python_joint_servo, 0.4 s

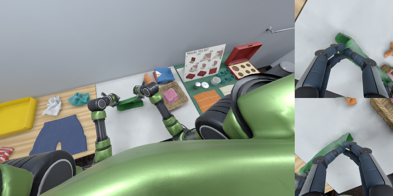R joints -20 -8 124 20 -72 142, 463 -57 968, 22 0 -98, -55 -82 -12, 0, tips 0 -9 145, 12 5 148, -12 4 147. L joints -5 -12 124 30 -73 128, 461 141 947, 22 0 -98, 57 -81 13, 0, tips 0 9 144, 12 -5 147, -12 4 143. Torso joints 697. Base. Camera 92 -16 1682, 42 -12 -90, -27 -96 0
right.servo_j([-0.343, -0.134, 2.157, 0.348, -1.252, 2.472])
right.gripper.move(0.000)
right.move_thumb(0.000, -0.009, 0.145)
right.move_index(0.012, 0.005, 0.148)
right.move_middle(-0.012, 0.004, 0.147)
left.servo_j([-0.081, -0.209, 2.160, 0.519, -1.280, 2.235])
left.gripper.move(0.000)
left.move_thumb(0.000, 0.009, 0.144)
left.move_index(0.012, -0.005, 0.147)
left.move_middle(-0.012, 0.004, 0.143)
torso.move(0.697)
base.move(0.000, 0.000, 0.000)

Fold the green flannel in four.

right.servo_j([-0.314, -0.081, 1.997, 0.383, -1.160, 2.404])
right.move_thumb(0.000, 0.019, 0.128)
right.move_index(0.012, -0.020, 0.133)
right.move_middle(-0.012, -0.018, 0.135)
left.servo_j([-0.071, -0.141, 2.000, 0.540, -1.202, 2.175])
left.move_thumb(0.000, -0.015, 0.129)
left.move_index(0.012, 0.017, 0.135)
left.move_middle(-0.012, 0.016, 0.136)
